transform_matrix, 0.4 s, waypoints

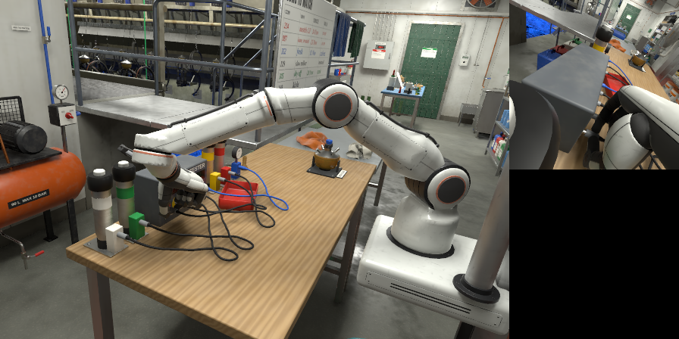R 711 234 46, 20 -5 -98, -7 -100 3, 0, tips 24 52 154, 26 79 156, 9 64 88, -14 62 79, -32 59 72. Base. Camera 132 935 531, 40 -85 -35, -89 -45 8
matrix: 0.977 -0.069 0.202 0.711 -0.060 -0.997 -0.048 0.234 0.205 0.035 -0.978 0.046; gripper: 0.000; thumb: 0.024 0.052 0.154; index: 0.026 0.079 0.156; middle: 0.009 0.064 0.088; ring: -0.014 0.062 0.079; little: -0.032 0.059 0.072
base: 0.000 0.000 0.000

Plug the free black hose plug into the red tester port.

matrix: 0.977 -0.067 0.204 0.725 -0.058 -0.997 -0.048 0.236 0.207 0.035 -0.978 0.047; thumb: 0.028 0.072 0.143; index: 0.030 0.060 0.145; ring: -0.015 0.061 0.078; little: -0.031 0.059 0.072
